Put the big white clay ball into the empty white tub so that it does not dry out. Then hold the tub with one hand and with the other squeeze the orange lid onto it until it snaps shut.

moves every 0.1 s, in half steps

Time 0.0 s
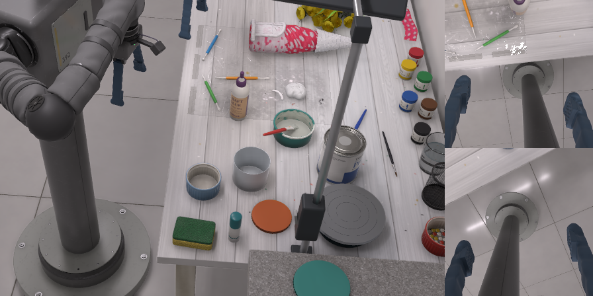C547 R458787566500600500467500406124e427741491 L498782629500600500467500406124e511746707

hold
R502502496500500498500 L506502502
R508506492500498496500 L514508503500498500496
R517514481500496490500 L532516509500494500500
R527524469497492482500 L553528514500488500491
R536534454497490474500 L577538519500484500500
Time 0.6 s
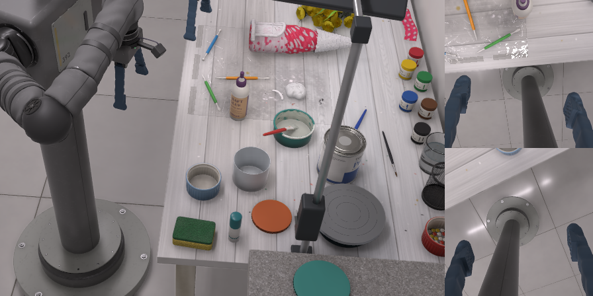C547 R461789563505600500469502405124e425742489 L502784630500600500470500405124e510748709

R546540444497486468500 L597550524500480500487
R552544440497486466500 L609556527500478500500
R553544438496484464500 L617558529500476498495
R553544436496486464500 L617558529500476498500
R553544436496486462500 L617560529500476498496
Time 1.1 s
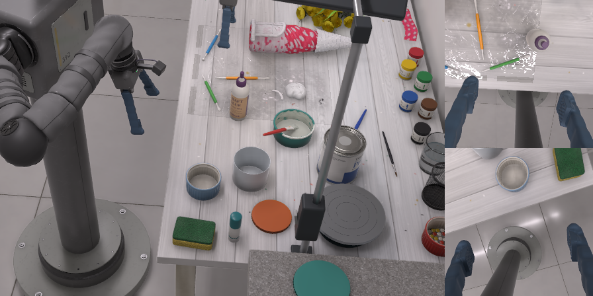C547 R471797551529596500480506402124e412751480 L524796636499600500485500401106e509754715

R553546436496486462500 L617560529500476498500
R553546436496484462500 L617560529502476498495
R553544436496484462500 L617560529502476498500
R553544436496484462500 L619558527502476496495
R553544438496486462500 L619560529500476496500
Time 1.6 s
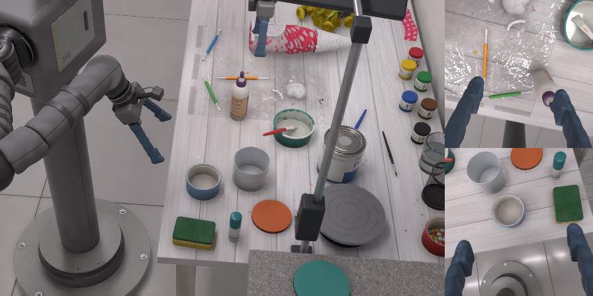C547 R483807537553584502493507401124e394764473 L549809642499600500503500400092e510759714

R553544438496486462500 L619558529500476496493
R551544436496486462500 L613562527500474498500e519534465
R553544436496486462500 L607564526500470498500
R551544436496486462500 L595576520500474498500
R551544436496486462500 L583588519
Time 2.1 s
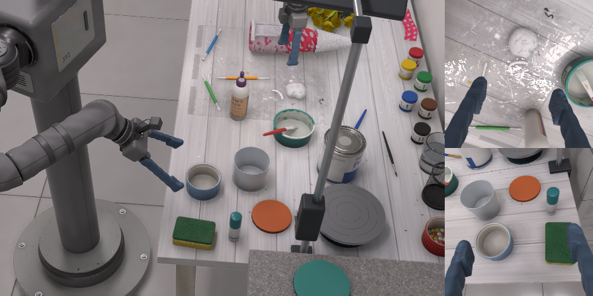C547 R494817524574567507505505400124e378775471 L573822648499600500522500403085e514765706

R548540440496486464500 L563598511
R544536446499488468500 L542598508
R534530459499490474500 L524582503
R525522469499492482500 L512558499
R513512481 L504534498
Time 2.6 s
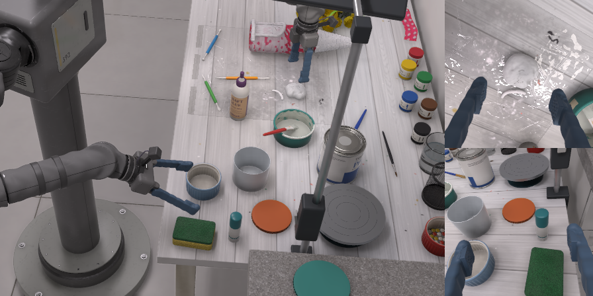C547 R502824513585550513515501401124e370781472 L582840650499600500525500403085e516774701

R508506490500498494500
hold
hold
L500500500
L500500500500498500500
L500504500
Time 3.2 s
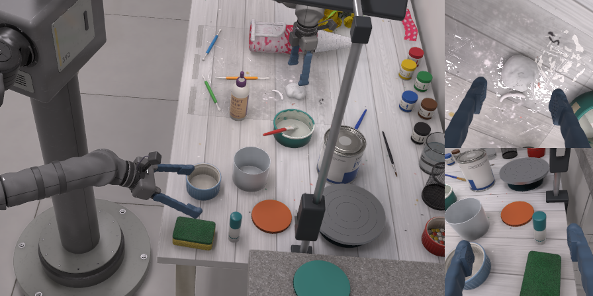C547 R503825512587548514516500401124e370782472 L582842650500600500525500403085e516775701

L502512500500500500496
L504528500
L506544498
L506558498
L504568498
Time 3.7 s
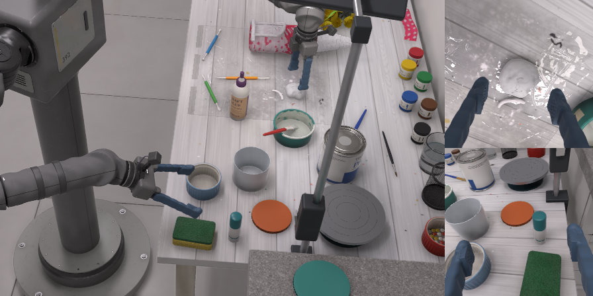C547 R503825512587548514516500401124e370782472 L583849650500600500525500403081e516778700

L504566500
L502556500
L502540500
L500530500
L500518500
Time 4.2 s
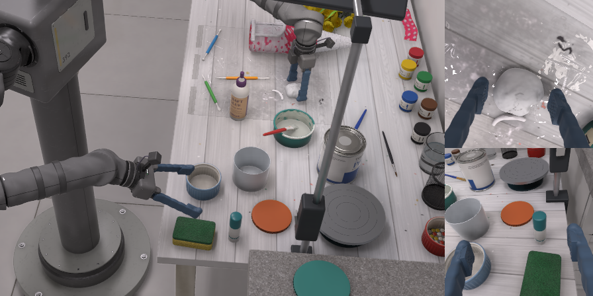C547 R503825512586548514516500401124e370782472 L583860650500600500525500403081e516783698

hold
hold
L500500500500500500473
hold
hold
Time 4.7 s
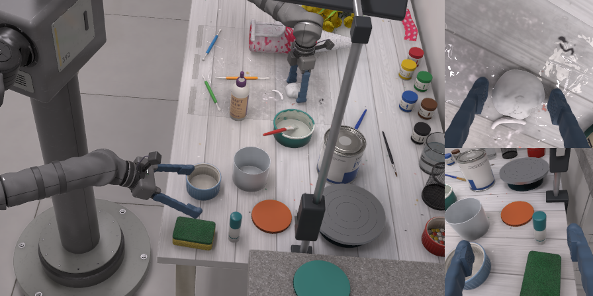C547 R503825512586548514516500401124e370782472 L583861650500600500525500403076e516784698

hold
hold
hold
L500502500500500500494
L500494500
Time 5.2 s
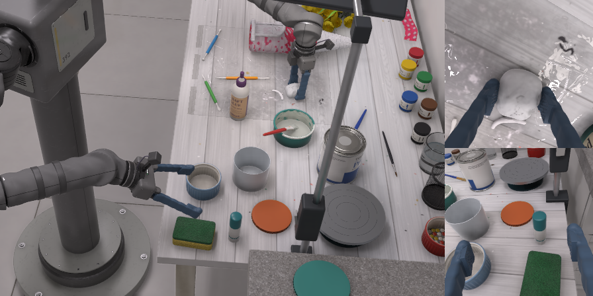C547 R503825512587548514516500401124e370782472 L583861650500600500525500403052e516784698

L500484500
L500462500
L500436500
L500416500
L500406500
